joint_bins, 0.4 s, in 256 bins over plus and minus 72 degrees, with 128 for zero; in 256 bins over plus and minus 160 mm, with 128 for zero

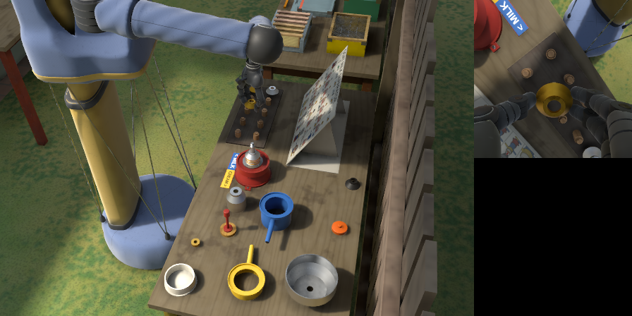R joints 87 16 -115 113 -69 -10 56, 551 14 139, -5 -4 -100, -64 77 0, 51, tips 0 -37 176, 15 36 178, -15 37 178. Torso joints 880. Base. Camera 698 -1681 1507, -9 70 -71, 100 9 -4

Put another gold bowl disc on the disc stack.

134 144 126 136 126 131 120 61 128 128 128 128 128 128 128 128 128 129 128 128 128
